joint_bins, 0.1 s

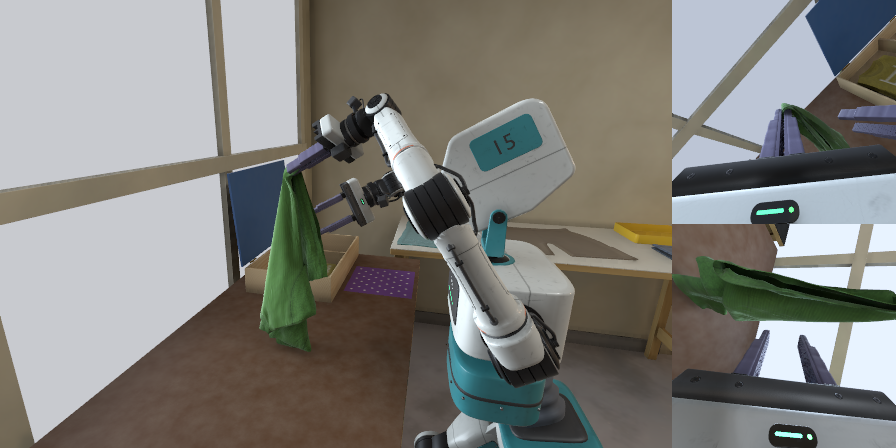R joints 147 49 -110 120 -99 51 -24, 524 -105 354, 83 35 -42, 42 8 90, 50. L joints 148 10 -93 67 -84 77 -162, 543 -10 521, 85 -18 -50, -44 -77 -46, 3. Torso joints 202. Base. Camera 249 846 631, 21 -94 -27, -98 -22 0

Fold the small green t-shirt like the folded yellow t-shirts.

127 138 129 136 121 123 135 100 128 128 128 128 128 128 128 10 128 128 128 128
